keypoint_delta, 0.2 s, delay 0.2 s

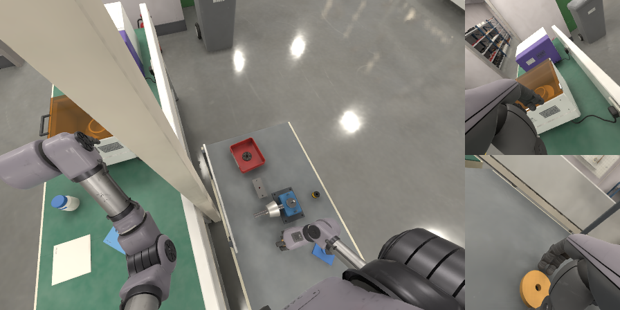R 253 929 -20, -1 100 0, -94 -1 -33, 59, tips 15 10 124, 24 84 125, 5 84 125, -11 41 66, -27 37 59. L -409 517 221, 0 100 0, 50 0 -87, 96, tips 15 12 123, 26 -105 124, 5 -106 125, -16 -106 122, -40 -102 103. Base. Head -30 66. Camera 945, 0 91 41, 100 0 0

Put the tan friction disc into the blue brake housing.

R500505500496499498505499501t500504501i500497500m500496500r500500500l500501500 L500500500 B500500500 E500500
